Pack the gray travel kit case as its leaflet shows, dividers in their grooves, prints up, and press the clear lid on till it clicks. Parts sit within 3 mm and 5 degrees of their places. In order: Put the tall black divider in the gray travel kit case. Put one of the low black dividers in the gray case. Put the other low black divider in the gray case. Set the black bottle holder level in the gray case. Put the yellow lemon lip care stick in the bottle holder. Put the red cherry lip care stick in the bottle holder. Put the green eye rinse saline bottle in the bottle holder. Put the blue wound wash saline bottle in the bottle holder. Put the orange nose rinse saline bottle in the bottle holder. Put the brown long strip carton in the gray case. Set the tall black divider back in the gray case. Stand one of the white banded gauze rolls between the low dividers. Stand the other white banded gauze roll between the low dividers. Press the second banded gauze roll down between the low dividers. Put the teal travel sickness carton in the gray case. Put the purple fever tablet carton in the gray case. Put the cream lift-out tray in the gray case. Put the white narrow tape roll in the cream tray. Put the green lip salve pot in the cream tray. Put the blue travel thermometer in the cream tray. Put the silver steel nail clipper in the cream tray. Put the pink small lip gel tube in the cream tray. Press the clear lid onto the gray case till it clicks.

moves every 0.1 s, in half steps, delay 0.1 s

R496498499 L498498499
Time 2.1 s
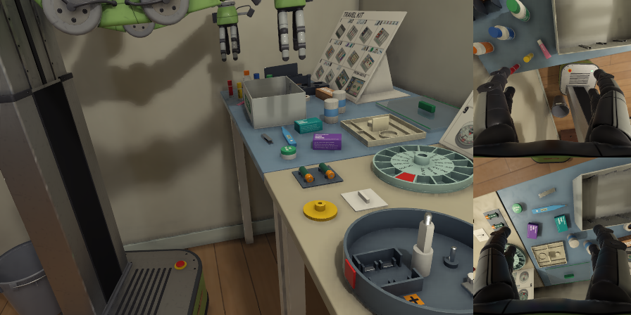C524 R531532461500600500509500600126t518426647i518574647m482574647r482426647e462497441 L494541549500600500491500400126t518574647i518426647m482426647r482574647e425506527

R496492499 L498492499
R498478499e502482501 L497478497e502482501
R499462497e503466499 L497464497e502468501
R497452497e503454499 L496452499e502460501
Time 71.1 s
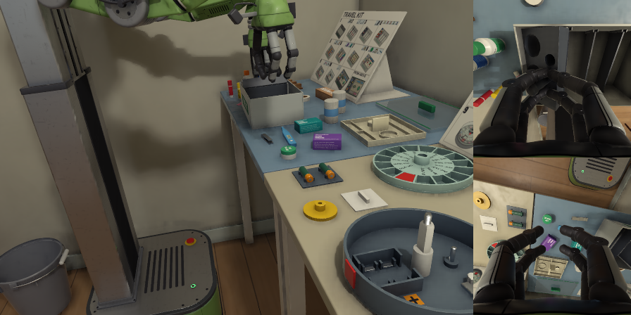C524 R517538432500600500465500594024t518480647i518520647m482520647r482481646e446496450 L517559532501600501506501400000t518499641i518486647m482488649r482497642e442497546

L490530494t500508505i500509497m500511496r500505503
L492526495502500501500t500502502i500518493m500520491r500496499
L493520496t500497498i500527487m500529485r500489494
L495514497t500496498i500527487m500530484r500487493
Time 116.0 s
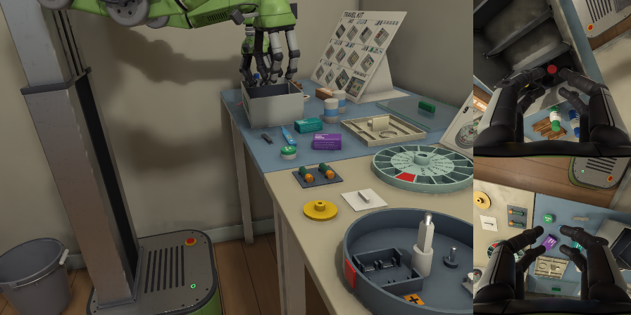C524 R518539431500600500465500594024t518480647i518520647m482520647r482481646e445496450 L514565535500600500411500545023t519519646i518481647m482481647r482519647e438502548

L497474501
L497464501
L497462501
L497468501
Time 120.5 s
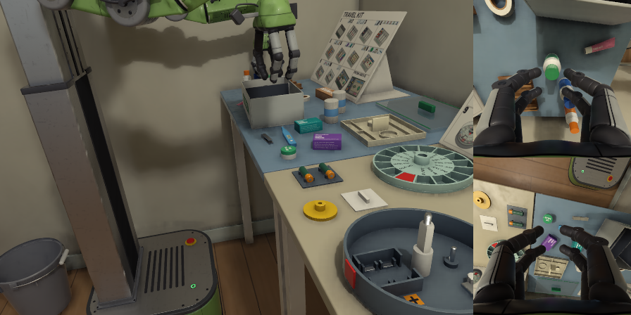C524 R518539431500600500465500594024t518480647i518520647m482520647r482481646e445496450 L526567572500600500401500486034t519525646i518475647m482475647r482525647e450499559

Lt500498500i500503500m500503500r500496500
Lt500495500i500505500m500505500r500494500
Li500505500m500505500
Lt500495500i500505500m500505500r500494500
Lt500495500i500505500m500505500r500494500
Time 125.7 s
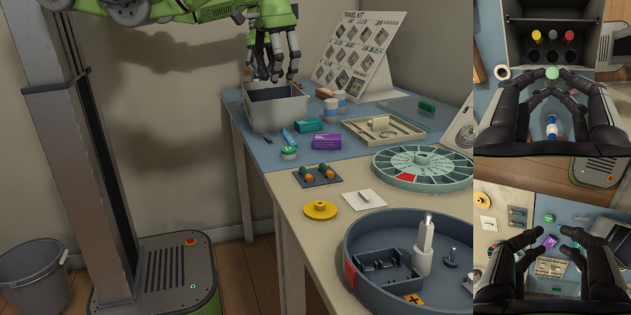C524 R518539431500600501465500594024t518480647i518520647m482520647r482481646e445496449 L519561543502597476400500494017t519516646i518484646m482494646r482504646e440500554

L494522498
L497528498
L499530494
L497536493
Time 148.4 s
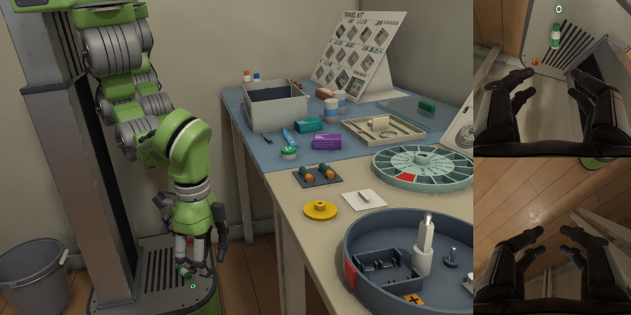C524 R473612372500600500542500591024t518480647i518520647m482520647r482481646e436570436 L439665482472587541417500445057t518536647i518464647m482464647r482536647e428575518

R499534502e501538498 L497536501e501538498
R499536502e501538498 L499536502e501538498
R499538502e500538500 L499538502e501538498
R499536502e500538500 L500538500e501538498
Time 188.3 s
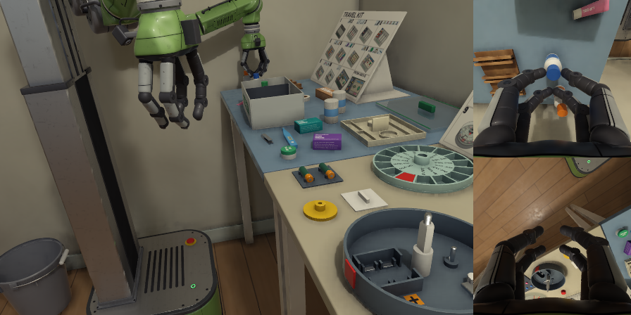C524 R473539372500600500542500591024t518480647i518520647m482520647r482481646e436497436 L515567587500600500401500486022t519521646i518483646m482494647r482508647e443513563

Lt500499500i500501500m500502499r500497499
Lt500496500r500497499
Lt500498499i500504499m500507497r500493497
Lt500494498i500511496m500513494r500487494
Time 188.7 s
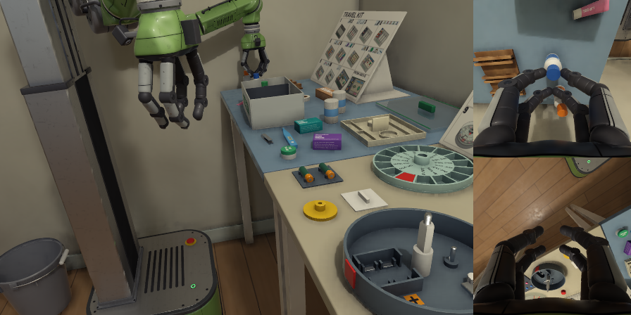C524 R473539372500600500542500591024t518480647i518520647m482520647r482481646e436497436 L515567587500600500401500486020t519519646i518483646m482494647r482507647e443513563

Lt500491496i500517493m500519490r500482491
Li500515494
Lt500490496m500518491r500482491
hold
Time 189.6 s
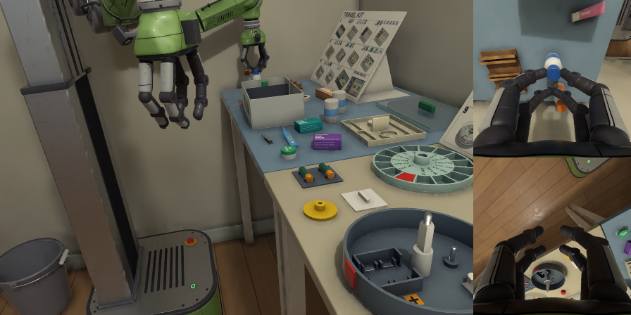C524 R473539372500600500542500591024t518480647i518520647m482520647r482481646e436497436 L515561586500600501401500486017t519518646i518486646m482496647r482506646e443511562

L508404477
L511406467499502502500
Re500502500 L518424450499502502500e517434487
L525446431499504502500
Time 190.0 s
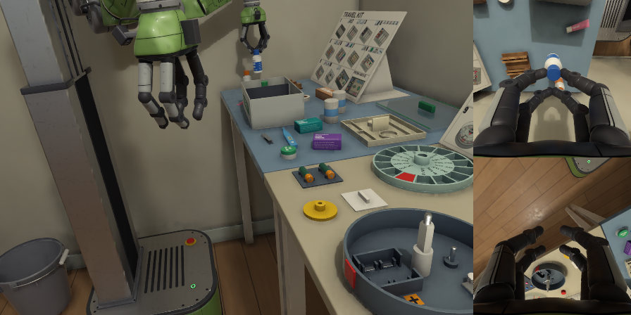C524 R473539372500600500543500591024t518480647i518520647m482520647r482481646e436497436 L517544582500600501401501487017t519518646i518486646m482496647r482506646e446500561

L529470417
L529490409500504500500
L533498407498504499500
R497498501 L532504409498504499500
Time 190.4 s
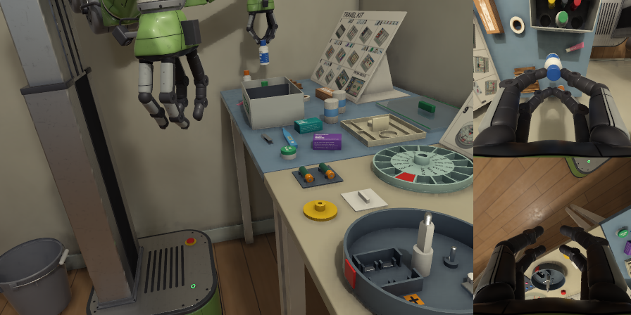C524 R473539372500600500542500591024t518480647i518520647m482520647r482481646e436497436 L524534564499600501400500490017t519518646i518486646m482496647r482506646e450492556

L528518418498504499500
L522534431498504499500
L513548461
L504558486
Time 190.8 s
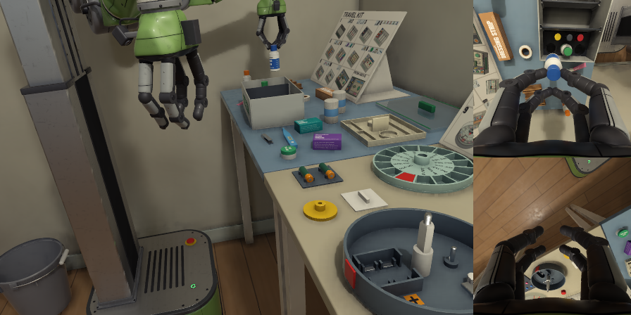C524 R473539372500600500542500591024t518480647i518520647m482520647r482481646e436497436 L530539546499600501400499493017t519518646i518486646m482496647r482506646e456492550

L498564499e496542500
L496564502
L498550503
L498532503
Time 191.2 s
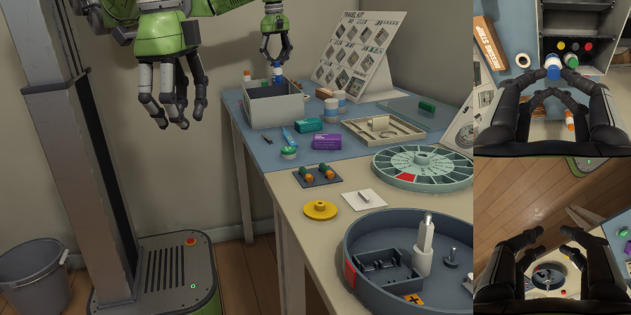C524 R473539372500600500542500591024t518480647i518520647m482520647r482481646e436498436 L531552544499600501400499493017t519518646i518486646m482496647r482506646e455499549

L496516502
hold
hold
hold
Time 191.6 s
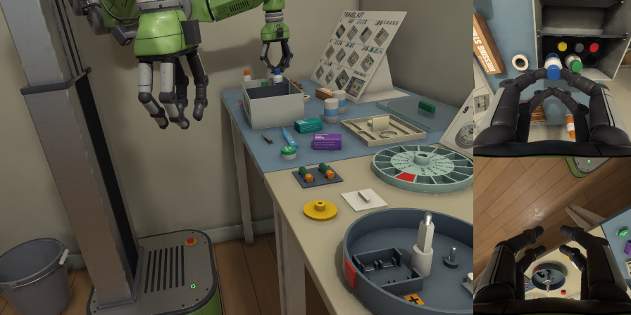C524 R473539372500600500542500591024t518480647i518520647m482520647r482481646e436497436 L531557544499600500400499493017t519518646i518486646m482496647r482506646e455502549

L499498502
hold
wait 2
L499500502
L500504504500502500500
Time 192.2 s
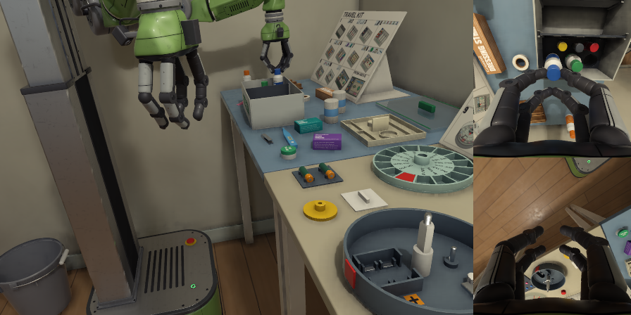C524 R473539372500600500542500591024t518480647i518520647m482520647r482481646e436497436 L531557544500600500400500493017t519518646i518486646m482496647r482506646e455502549

L498506503
L497508501
L497508501
L499508502
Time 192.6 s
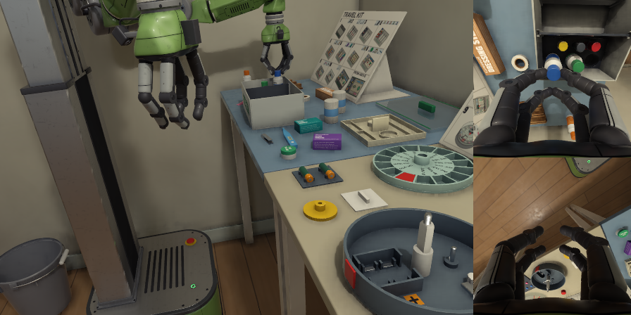C524 R473539372500600500542500591024t518480647i518520647m482520647r482481646e436497436 L531559544499600501400499494017t519518646i518486646m482496647r482506646e455502549

L499510502
L499514502
hold
hold
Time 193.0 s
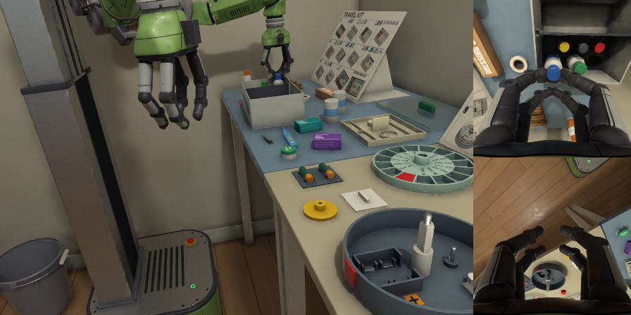C524 R473539372500600500542500591024t518480647i518520647m482520647r482481646e436497436 L532561544499600501400499494017t519518646i518486646m482496647r482506646e455503549

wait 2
Lt500495499i500508497m500509496r500491496
Lt500499500i500501500m500501500r500499500
Lt500501500i500499500m500499500r500501500
Lt500501500i500498500m500499500r500501500
L496500502t500502499i500498499m500498499r500502499
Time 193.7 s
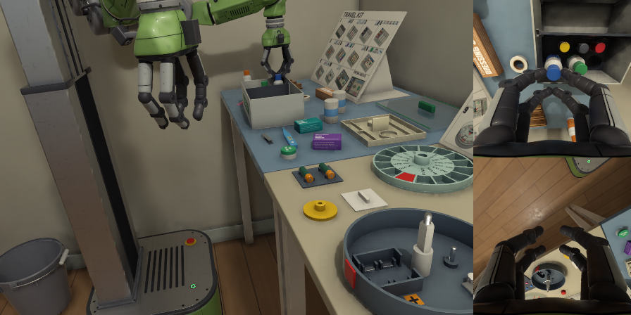C524 R473539372500600500542500591024t518480647i518520647m482520647r482481646e436497436 L532561544499600501400499494020t519520646i518484646m482494647r482508647e455503549

Lt500503499i500498499m500498499r500502499
Lt500505500i500496500m500491499r500509499
Lt500503501m500486500r500512500
Lt500500501i500497501
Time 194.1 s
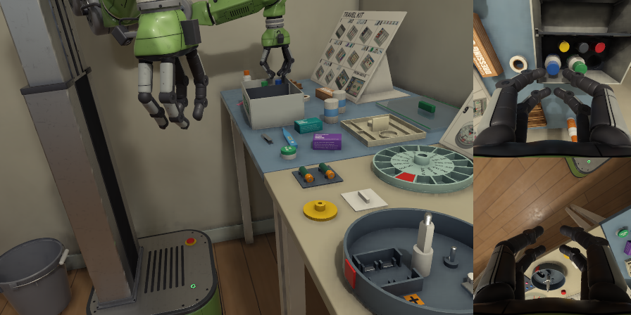C524 R473539372500600500542500591024t518480647i518520647m482520647r482481646e436497436 L531561544500600501400500494027t519524646i518481645m482489646r482513646e455503549

Lt500498501
Lt500497500
hold
Lm500499500r500501500
hold
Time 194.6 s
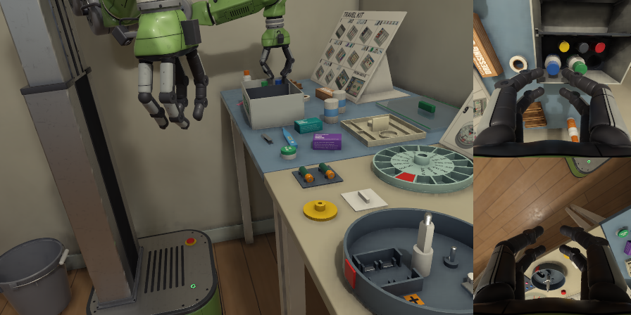C524 R473539372500600500542500591024t518480647i518520647m482520647r482481646e436497436 L531561544499600501400500494027t519522646i518479646m482479647r482521646e455503549

L499494502
L499484502
L497474501
L497468501
L497468501
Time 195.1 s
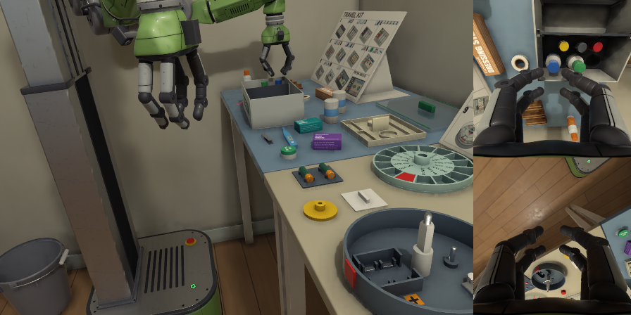C524 R473539372500600500542500591024t518480647i518520647m482520647r482481646e436497436 L532558544500600501400500494027t519521646i518479646m482478647r482522646e455502549

L497472501
L499480502
hold
hold
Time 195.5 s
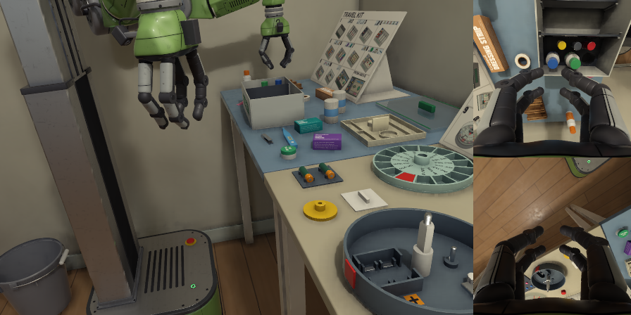C524 R473539372500600500542500591024t518480647i518520647m482520647r482481646e436497436 L532553544500600501400500494027t519521646i518479646m482478647r482522646e455499549

L496500502
hold
hold
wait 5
L488500530500518500500t500504500i500496500m500497500r500503500
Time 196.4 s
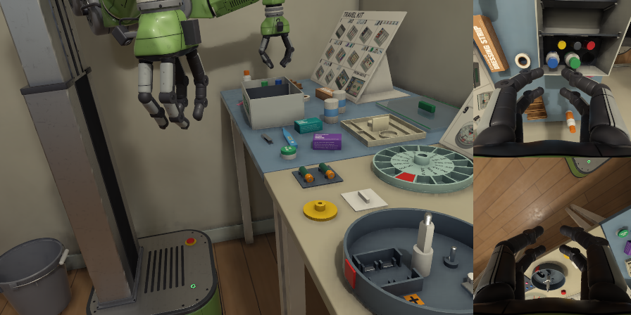C524 R473539372500600500542500591024t518480647i518520647m482520647r482481646e436497436 L531553544499600501400500494027t519521646i518479646m482478647r482522646e455499549

L477500562500536500500
L471498583498548499500m500497500r500503500
L470498592500556500500
L468500596500558500500
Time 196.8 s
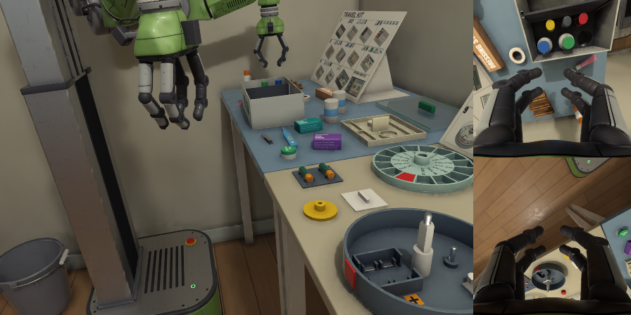C524 R473539372500600500542499591024t518480647i518520647m482520647r482481646e436497436 L528553555500600500401500517034t519525646i518476646m482476647r482524646e451502553

L468502596500558500500
L468502596502558501500
L467500593502558501500
L466500595502560501500
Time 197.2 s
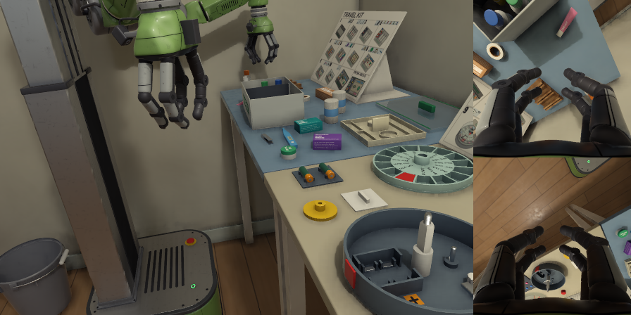C524 R473539372500600500542500591024t518480647i518520647m482520647r482481646e436497436 L521553575500600500418501557034t519525646i518475646m482475647r482525646e447505560

L467500593500558500500
L469500589500556500500
L471498583502552501500
L479498563502538501500
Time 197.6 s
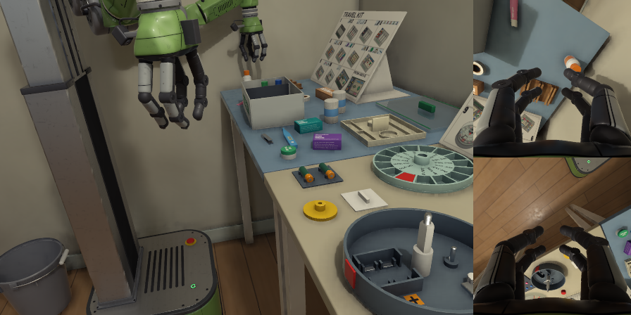C524 R473539372500600500542500591024t518480647i518520647m482520647r482481646e436497436 L514553595500600499450501587034t519525646i518475646m482475647r482525646e445508567

L487500539502524501500
L491500518503512499500
Le503516502
L498498499500500500500
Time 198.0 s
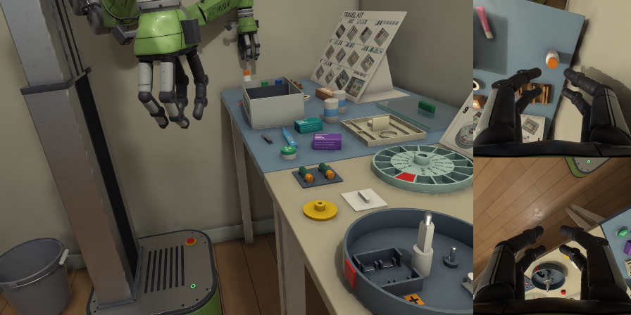C524 R473538372500600500542500591024t518480647i518520647m482520647r482481646e436497436 L511553605500600500469500595034t519525646i518475646m482475647r482525646e445509570

hold
hold
hold
hold
L498520499
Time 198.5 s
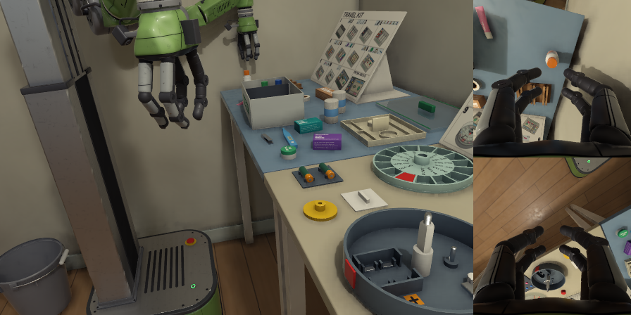C524 R473539372500600500542500591024t518480647i518520647m482520647r482481646e436497436 L511553605500600500469500595034t519525646i518475646m482475647r482525646e445509570

L498542499
L498550499
L500546500501500498500
L499538502
